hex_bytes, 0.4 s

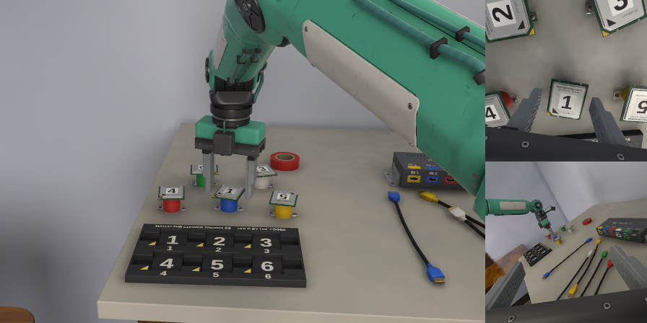R 659 248 712, -87 7 48, 48 32 82, 110. L -12 414 899, -1 100 0, 96 0 -29, 62. Camera 455, 1 38 93, 100 -3 0

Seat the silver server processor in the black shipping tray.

8008007FF8008008000007FA801805800800800702
